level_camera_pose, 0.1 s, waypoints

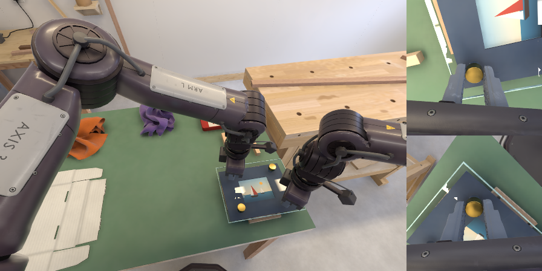R 245 547 215, 0 100 0, -56 0 -83, 23. L 89 548 302, 0 100 0, -14 0 -99, 22. Base. Head 2 50. Camera 604, 0 77 64, 100 0 0
R561637304500600500444500417023 L522637325500600500486500401022 B500500500 E500500

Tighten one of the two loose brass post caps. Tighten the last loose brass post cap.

R561637304500600500403500476000 L522637325500600500423500437000 B501500500 E497500
